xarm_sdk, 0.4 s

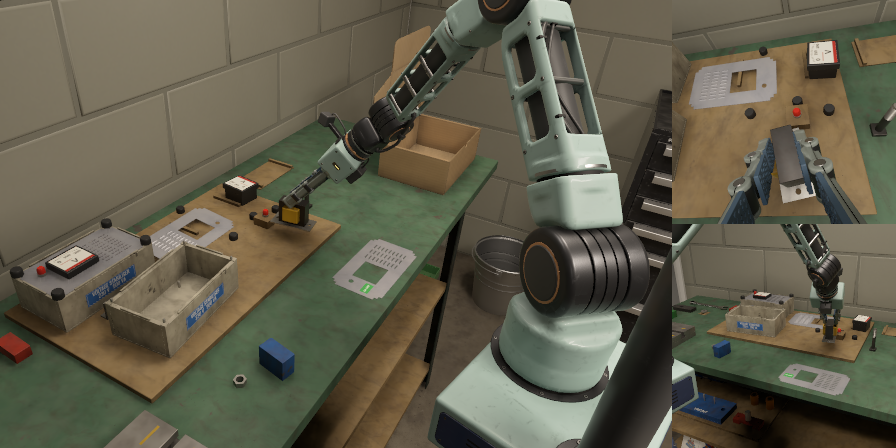R 638 -125 121, 62 26 -74, 39 -92 1, 25. Base. Camera -85 584 691, 55 -64 -53, -74 -67 5
arm.set_servo_cartesian([637.8, -125.2, 121.1, 179.4, -42.1, 23.3])
arm.set_gripper_position(155)
base.move(0.0, 0.0, 0.0)

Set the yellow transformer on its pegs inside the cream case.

arm.set_servo_cartesian([620.1, -39.5, 157.6, 179.8, -44.9, 22.6])
arm.set_gripper_position(0)
